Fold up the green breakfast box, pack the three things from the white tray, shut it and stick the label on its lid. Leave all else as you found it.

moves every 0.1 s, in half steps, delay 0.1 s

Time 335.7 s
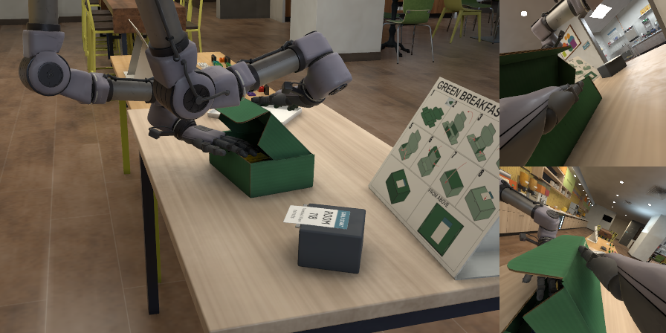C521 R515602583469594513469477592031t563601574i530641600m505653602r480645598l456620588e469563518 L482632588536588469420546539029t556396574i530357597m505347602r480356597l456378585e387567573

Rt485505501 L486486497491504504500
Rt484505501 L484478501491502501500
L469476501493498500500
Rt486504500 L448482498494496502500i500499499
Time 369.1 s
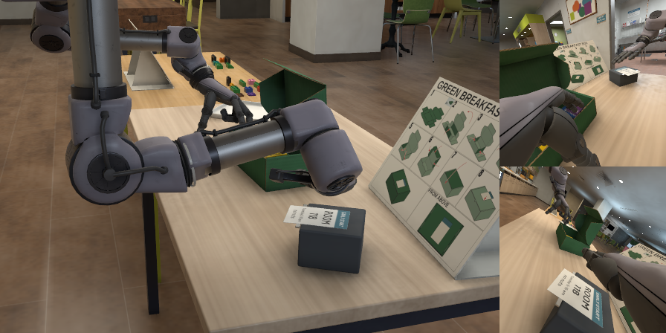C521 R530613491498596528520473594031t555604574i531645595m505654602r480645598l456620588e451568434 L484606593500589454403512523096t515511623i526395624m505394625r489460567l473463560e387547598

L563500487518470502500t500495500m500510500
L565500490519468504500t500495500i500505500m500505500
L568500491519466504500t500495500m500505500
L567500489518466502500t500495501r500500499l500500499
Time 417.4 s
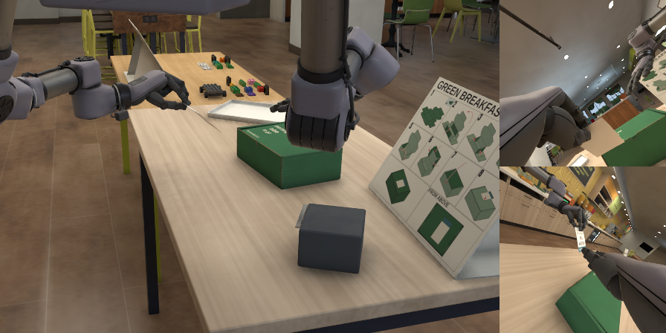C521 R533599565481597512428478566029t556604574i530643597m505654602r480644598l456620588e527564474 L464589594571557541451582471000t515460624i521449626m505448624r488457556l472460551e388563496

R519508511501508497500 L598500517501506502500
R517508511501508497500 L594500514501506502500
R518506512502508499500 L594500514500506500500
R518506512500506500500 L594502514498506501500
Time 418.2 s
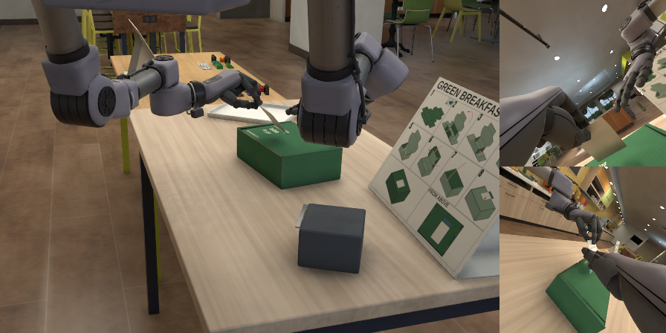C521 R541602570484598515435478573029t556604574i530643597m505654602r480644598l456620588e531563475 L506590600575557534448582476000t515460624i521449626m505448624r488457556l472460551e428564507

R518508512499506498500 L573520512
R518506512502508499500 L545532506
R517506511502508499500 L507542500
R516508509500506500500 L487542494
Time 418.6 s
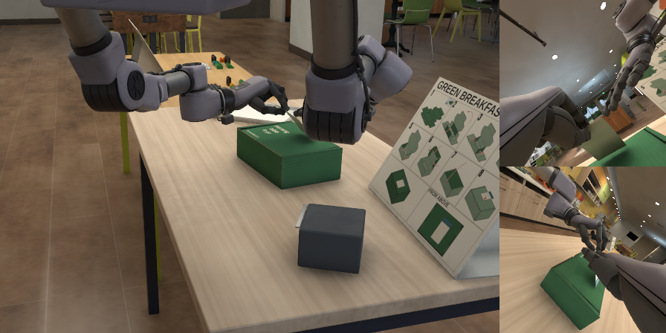C521 R545604573486598516439479576029t556604574i530643597m505654602r480644598l456620588e533562477 L521595602575557534448582476000t515460624i521449626m505448624r488457556l472460551e438560514

R517508511502506499500 L485534496
R518508512502508499500 L487528494
R514512514500508500500 L484526494
R497532528 L487526494
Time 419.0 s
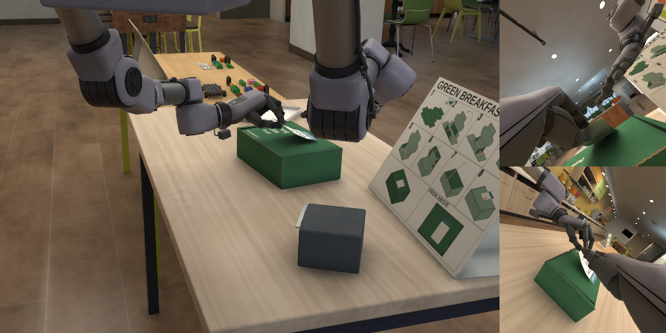C521 R549605575487598517443479579029t556604574i530643597m505654602r480644598l456620588e535561478 L518603601574557534448582476000t515460624i521449626m505448624r488457556l472460551e436559517

R479554545 L492522496
R471564553 L493522497
R470564549501500497500 L493520497
R482546531 L496512501
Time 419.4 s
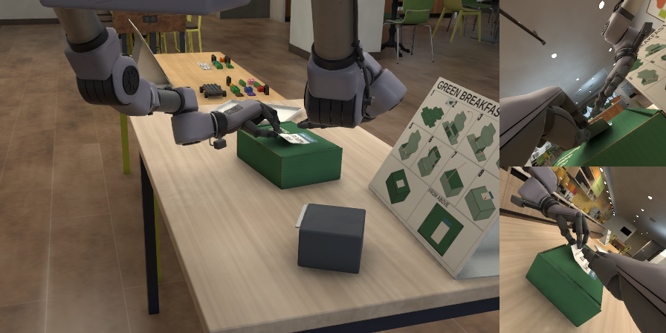C521 R546616584487598517444479580029t556604574i530643597m505654602r480644598l456620588e534557487 L516608600574557534448582475000t515460624i521449626m505448624r488457556l472460551e435558519

R494528509
R501520497
R502518499
R500520500m500498502
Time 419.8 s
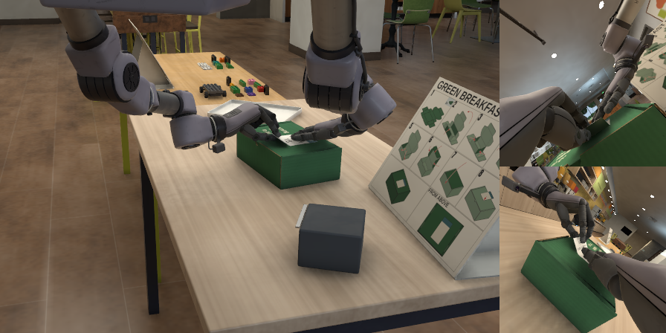C521 R544624588488598517444479580030t556604574i530643597m505655600r480645597l456620588e535553493 L516610600574557534448582476000t514460624i521449626m505448624r488457556l472460551e435558521

R501522497i500500499
R499520496m500496505
Ri500498503m500496505r500497504 Lt503492497m500501499
Ri500499502m500495506r501496505 L499500498
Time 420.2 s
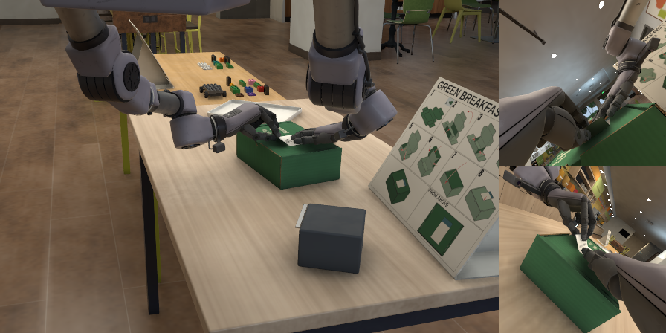C521 R544626588487597520444476579032t556604574i531645594m505657597r480647594l456620588e536552494 L516610600574558534448582476000t514460624i521449626m505448624r488457556l472460551e435558521

Ri500497504m500494507l499502496
Ri500498503m500494507l500499500 Lt502494498i500504499m500501500
R498518494i500497504m500494507r501495506l500502497 Lt500498500i500501500
R498524494i500497503m500494507r501494506 Lt500501500i500500499m500499500
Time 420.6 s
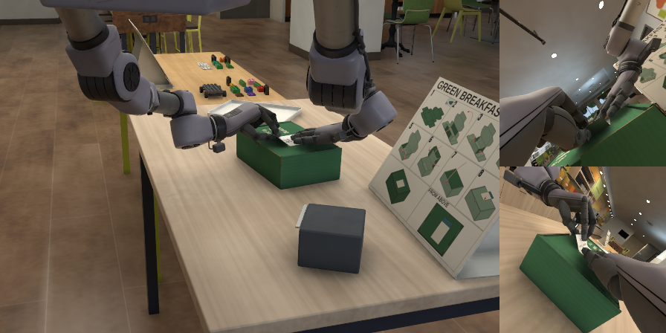C521 R544626589487597521444475579032t556604574i531646594m505657597r480647595l456620589e536552494 L516610600574558534448582476000t515460624i521449626m505447624r488457556l472460551e435558521

R498524494m500494508r501494507l499503495 Li500499500
Rm500493509r501493508 Lt500501500
Ri499494506m500492510r501494507l499503496 Li500496501m500498500
Rm500489513r501492509l499502496 Lt500502499i501493500m500496500
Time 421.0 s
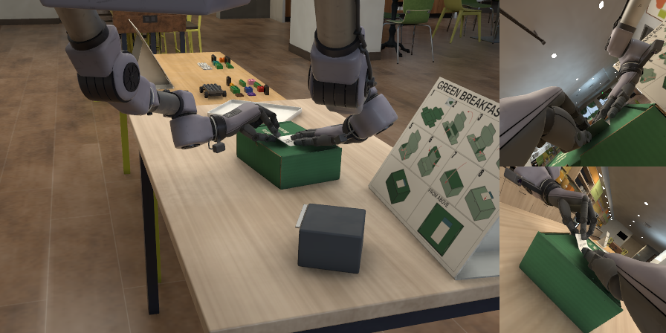C521 R544626589486596523444474579033t556604574i531646593m505658596r480648594l456621588e537552494 L516610600574557534448582476000t514463625i521450625m505447624r488457556l472460551e435558521

Ri499495506m500488513l500500499 L491500494t501506499i501488500m500493500r500501503l500501502
R499520491m500487514r501492509l500499500 L482498491t501507500i501488499m500494501r500501505l501502505
Rr501492509l500499501 L473500489t501505499i501493500r500501505l501502506
Ri499494507m500487514r501491510l499503496 L468502485t501503499i500498500r500501505l500501505
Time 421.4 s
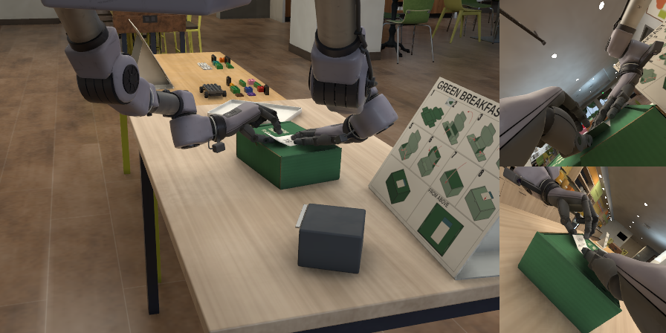C521 R544626589486596523444473578032t556604574i531645594m505657598r480646595l456619589e537552494 L515609600575557534448582476014t514469624i522440625m505440624r488458559l473461553e434559519

Rm500486514 L466502482t501502499r500501505l500500503
Ri499494507m500486515r501491510 L466500482l500500502
Ri499493508m500485515r501491510 L462494482
Rm500485515r501491510 L461490481t501499500
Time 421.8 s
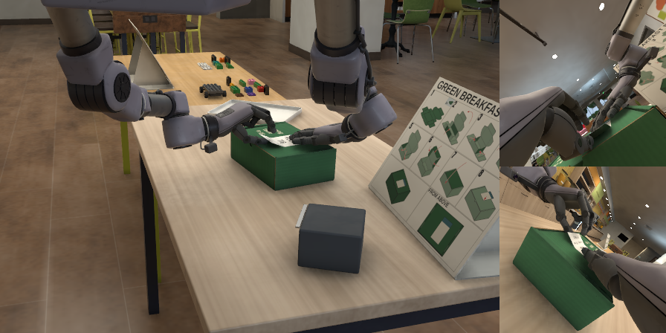C521 R543626589486596523443473577031t556604574i530644595m505656599r480646596l456620589e537552494 L511609598575557534448582476018t515471624i522438625m505439625r489460565l473462559e431561514

Ri499493508m500484516r501491509 L458488480
Ri499493508r501491509 L458488480t501496499
Rm500483516r500498501 L472492487t500496499
Ri499491510m500482517r500501499 Lt499497500
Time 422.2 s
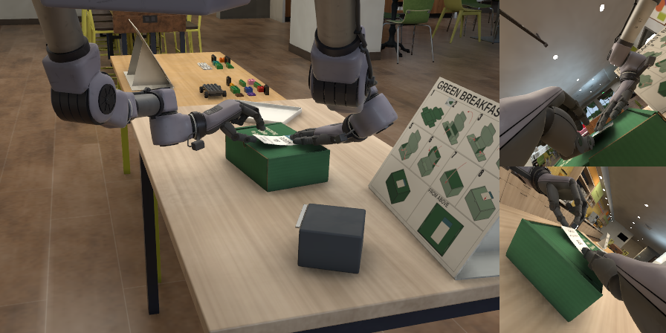C521 R544626589486596523443473578031t556604574i531645595m505656599r481637605l456620588e537552494 L503606594574557534448582476017t516471624i522438625m505439625r489460566l473462559e425565507

Rr500502498 L502500499
Rm500481518r500502498
Rr500503497
Ri499491509m500480519r500504495
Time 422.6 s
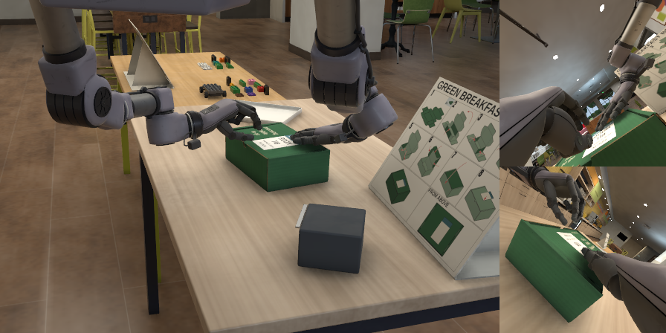C521 R544626589485596523444473578031t556604574i530644596m505656599r481638604l456620588e537552494 L502606594574558534448582476014t515468624i522438625m505439625r489460566l473462559e424565506

Rr500503497
Ri499491510m500479519r500504496 L501502494
Ri499490510m500479519r500504496
Rm500478519
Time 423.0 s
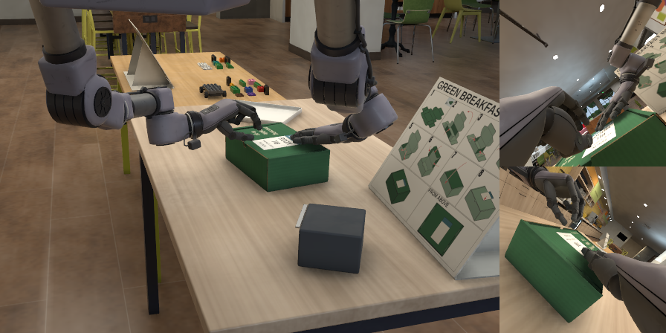C521 R544626589485596523444473578031t556604574i530644596m505655600r480642600l456620588e537552494 L502606594574557534448582476014t515468624i522438625m505439625r489460566l473462559e424565506

Ri499491509m500478519
Ri499491509m500478519
R502512482480504492500l500499501 L477492501499500503500t500504500i500496500m500495500
R501484476473506489500l500502497 L436476504497500509500t500508500i501493500m500492500
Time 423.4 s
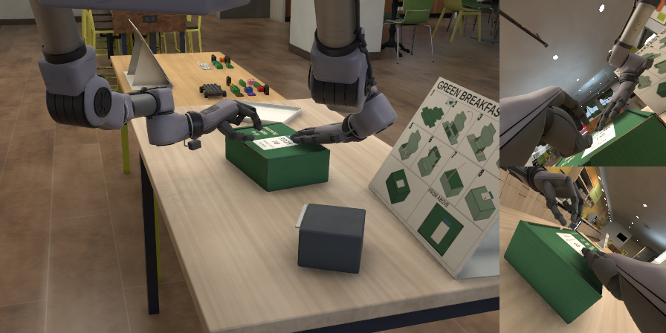C521 R543625590485596524444472578029t556604574i530643597m505654601r480645597l456620588e537552494 L503606594574557534448582476014t515468624i522438625m505439625r489460566l473462559e424565506

R481478467475506488500m500479518 L405466506494500513500t500510500i501490500m500489500
R451492456482504491500i499495505 L398462506492500513500t500511500i501489500m500489500
R433508453i501504496m500483513 L399460507493500512500t500511500i501489500m500489500
R436518458i501507493m500485511 L399462507494500513500t500511500i501489500m500489500
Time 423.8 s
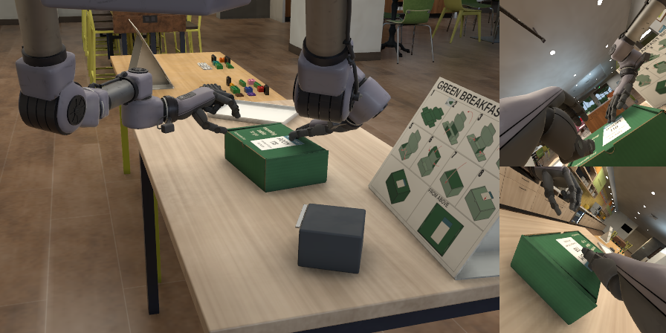C521 R540620584490598515446482582021t556604574i529634606m505645610r480645597l456620589e528557488 L485599596569565532441576473036t515478624i523428625m505427625r489460566l473462559e411566502

R454526468i501507492m500487510 L422472506495500511500t500511500i501490500m500489500
R477534479i501504495m500489508 L463486503t500512500i501490500m500489500
R490540485m500489509 Lt500512500i501489500m500490500
R496544486i500501499m500490509 Lt500511500i501489500m500490500
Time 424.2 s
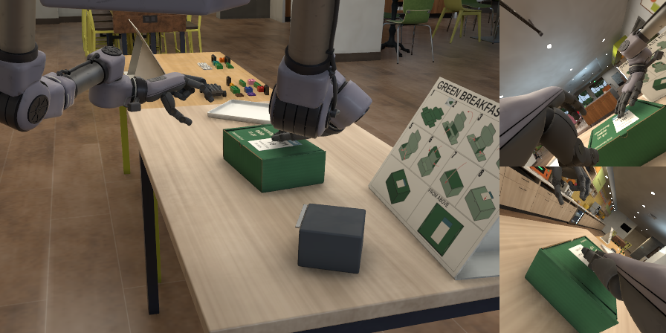C521 R531621580490598516447481583026t556604574i530642598m505648608r480645597l456620588e520560482 L469593597565571529436571470063t515492624i524414625m505413625r489460566l473462559e398564502

R492540488m500490509 Lt500511500i501489500m500489500
R492532491i500499501 Lt500511499i501491500m500489500
R492514491i500499502m500486514r500499502 Lt501509499i501494500m500490500
R492490491i500499502m500485516 Li500496499
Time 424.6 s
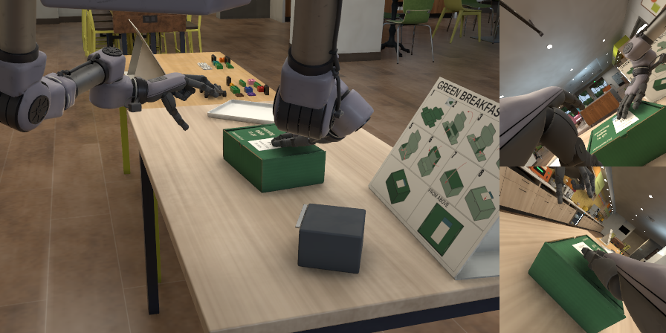C521 R531625580489598518446479582031t556604574i530644595m505656599r480646595l456620588e522561481 L469593597565570530436571470093t515507624i525399625m505399625r489460566l473462559e398564502

R482484488i500499502m500485515r500498503
R476494485i500499500r500499501 Lt500501500
R484506487i500500499r500500499
Ri500501499m500492507r500500499
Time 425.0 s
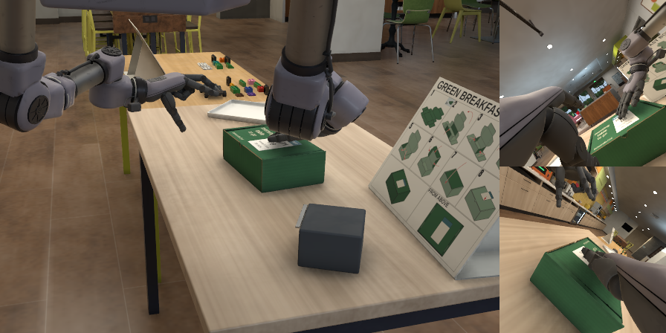C521 R528621578490599514446483582026t556604574i530642598m505649607r480645598l456620588e518561481 L469593597565570530436571470096t515512623i526397625m505393625r489460566l473462559e398564502

Rm500493506
Rm500494505
Rm500493507l500499501
Rm500494506l500502497
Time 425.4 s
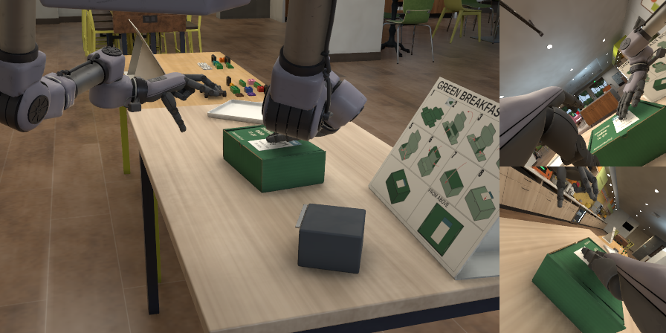C521 R528621578491599513446484583027t556604574i530644597m505649606r480644597l456620588e517561481 L469593597565570530436571470096t515513623i526397625m505393625r489460566l473462559e398564502

Rm500494505 L499502498
Rm500493506 L497502499
Rm500495505
Rm500496504
Rm500497503
hold
R498504497496496501500m500497503
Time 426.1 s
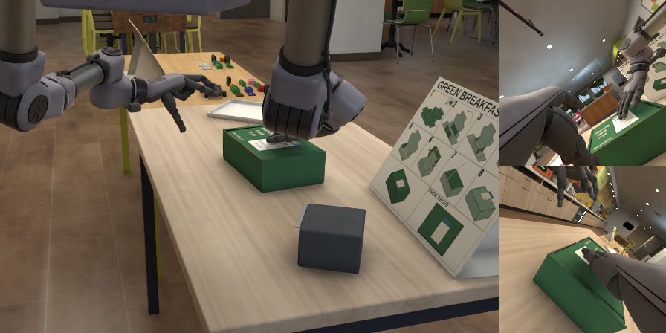C521 R528621578491599513446484583028t556604574i530643597m505651605r480644597l456620588e517561481 L469594597565570530436571470096t515512623i526397625m505393625r489460566l473462559e398564502

R506498501496484505500m500497503
R511492505499472510500m500498502
R503492508500466507500
R491498508499470503500m500502498 L500500500
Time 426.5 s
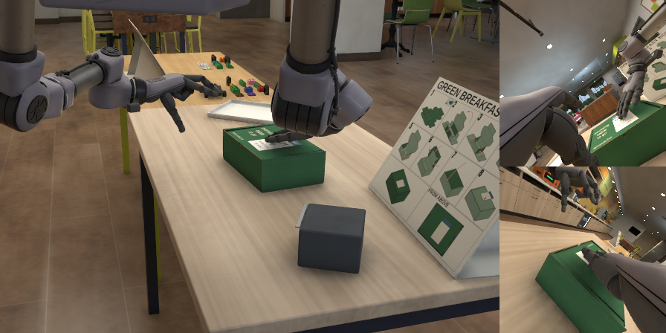C521 R528621578485598511438482576027t556604574i530643597m505649606r480644597l456620588e523559484 L469594597565570530436571470096t515512623i526397625m505393625r489460566l473462559e398564502

R486506507498476501500m500503496
R488512503498482501500m500503496
R494516502m500502498
R498518501500498500500
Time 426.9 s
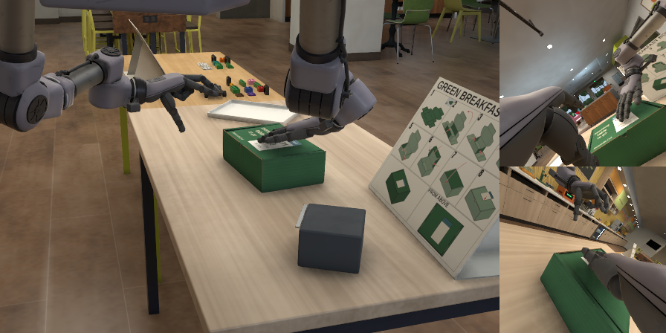C521 R526622579482598508425481563029t556604574i530643597m505652603r480644597l456620588e527555492 L469594597565570530436571470096t515512623i526397625m505393625r489460566l473462559e397564502

R500520500m500499501
R499522498m500499502r500499502
R499518496r500499502
R499512496i500500499m500496505l500502497
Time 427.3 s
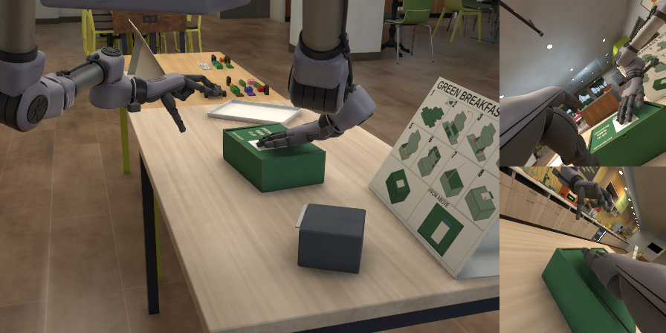C521 R526625580481598509424479562031t556604574i530644596m505656598r480647594l456621587e529554493 L469594597565570530436571470096t515512623i526397625m505393625r489460566l473462559e397564502

R498498497m500495506r500497504
R498482497i500499501m500495506l500501497
R498472497m500495505l500499500
R501466494r500498502
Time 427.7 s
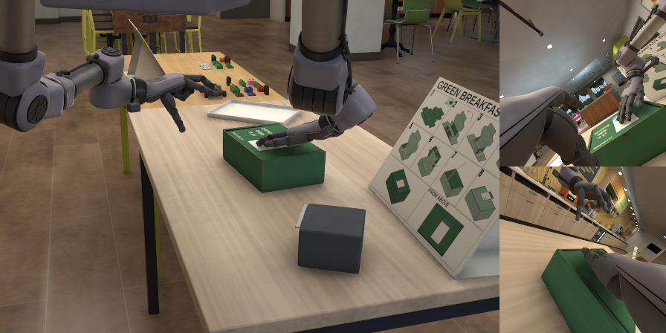C521 R526623580481598509424480562030t556604574i530644596m505654602r480645597l456621587e528554492 L469594597565570530436571470096t515512623i526397625m505393625r489460566l473462559e397564502

R505464475497504499500m500501499r500499500l500502497
R510462450497508499500m500502498r500500499
R512460427500510500500m500502498
R513458419500512500500
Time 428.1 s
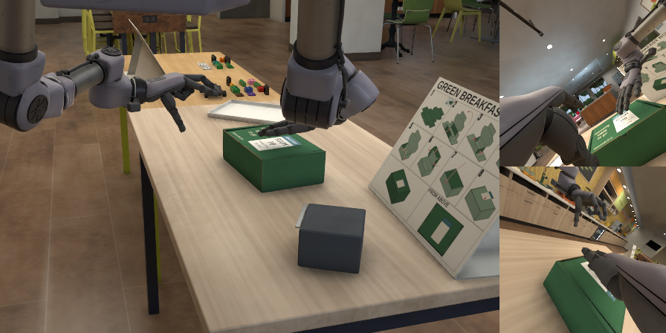C521 R527615574482598508426481564029t556604574i530643597m505653603r480644598l456619589e524559484 L469594597565570529436571470096t515512623i526397625m505393625r489460566l473462559e397564502

R514458416498512501500
R515458418498512501500
R516458420500512500500
R512462425500510500500
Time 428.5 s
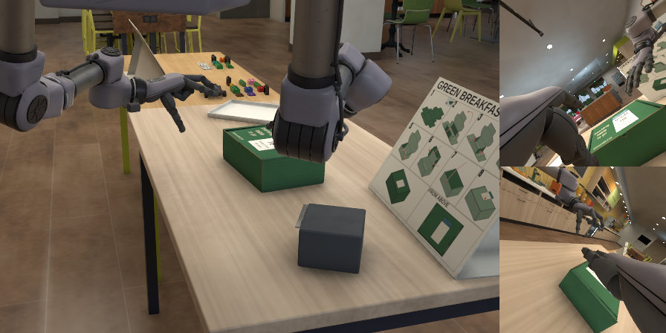C521 R530605556483598510432481571029t556604574i530643597m505653602r480644597l456620588e521566465 L469594597565570529436571470096t515512623i526397625m505393625r489460566l473462559e397564502

R507476452498506501500
R503492486
R501498502
hold
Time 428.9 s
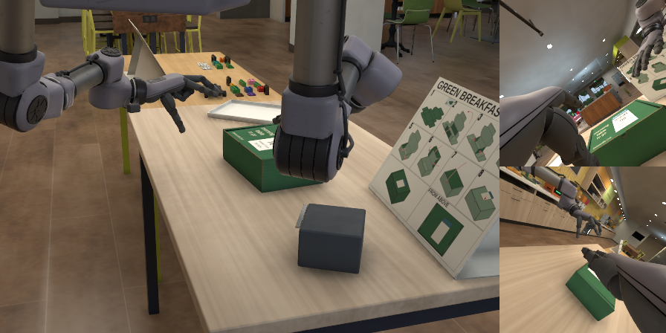C521 R532600546483598511436481574029t556604574i530643597m505653602r480644597l456620588e521568454 L469594597565570529436571470096t515512623i526397625m505393625r489460566l473462559e397564502

hold
hold
R502500499
hold
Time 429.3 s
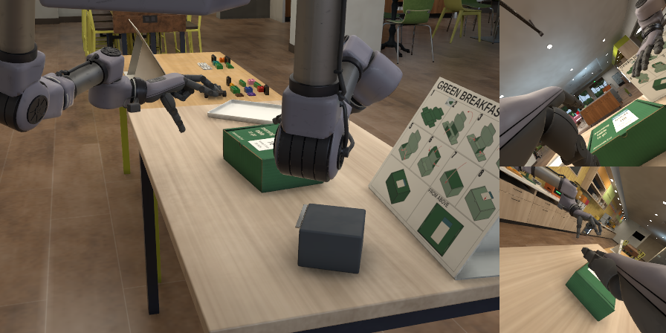C521 R532600546483598510436481574029t556604574i530643597m505653602r480644597l456620588e521568454 L469594597565570530436571470096t515512623i526397625m505393625r489460566l473462559e397564502

hold
hold
R509486460 L467486476
R519472420 L436472451
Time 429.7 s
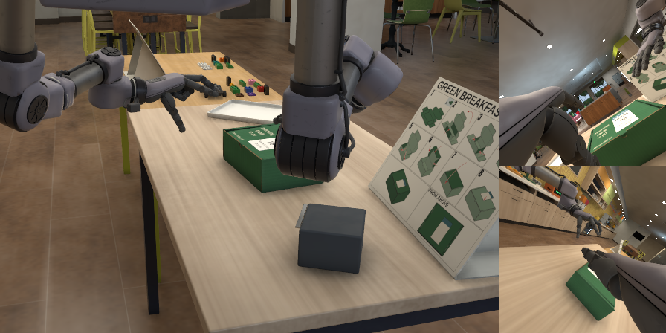C521 R532600546483598510436481574029t556604574i530643597m505653602r480644597l456620588e521568454 L469594597565570530436571470096t515512623i526397625m505393625r489460566l473462559e397564502

R518470401 L423470436
R520470412 L431468443
R513480451 L459478467
R503494483
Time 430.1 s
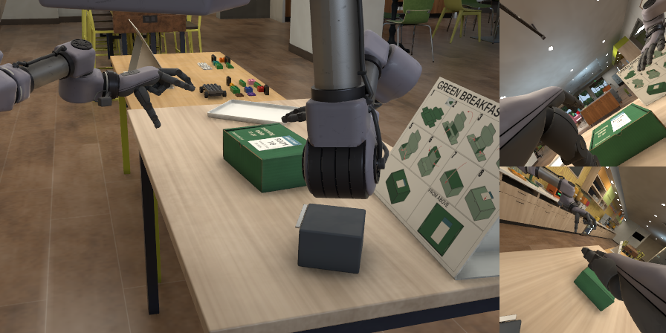C521 R536593527484598511436481574029t556604574i530643597m505653602r480644597l456620588e532568434 L454587586564571530436571470096t515512623i526397625m505393625r489460566l473462559e375557493

hold
hold
R500500500
hold
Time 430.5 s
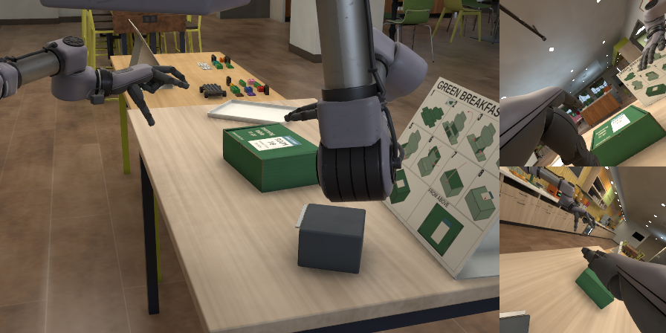C521 R536593525483598510436481574029t556604574i530643597m505653602r480644597l456620588e534567431 L452586584565570530436571470096t515512623i526397625m505393625r489460566l473462559e373556492

hold
hold
hold
hold
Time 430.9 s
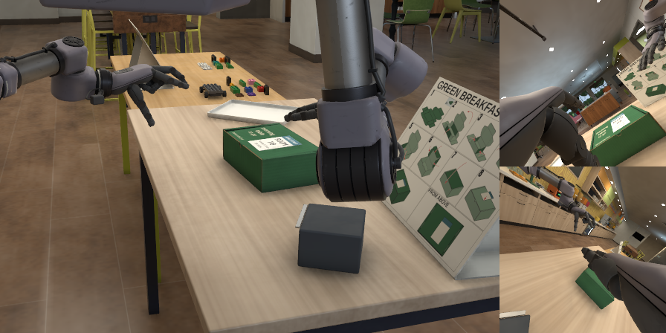C521 R536593525483598510436481574029t556604574i530643597m505653602r480644597l456620588e534567431 L452586584565570530436571470096t515512623i526397625m505393625r489460566l473462559e373556492

hold
hold
hold
hold
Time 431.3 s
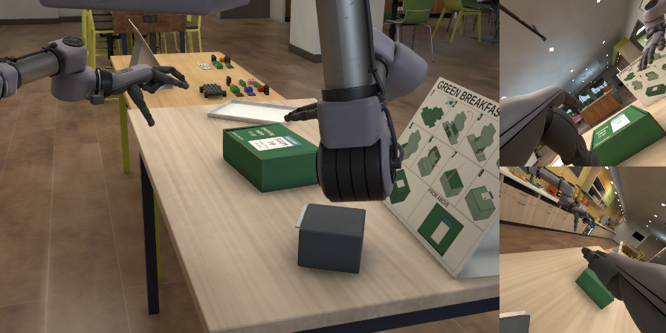C521 R536593525483598510436481574029t556604574i530643597m505653602r480644597l456620588e534567431 L452586584565570530436571470096t515512623i526397625m505393625r489460566l473462559e373556492

done
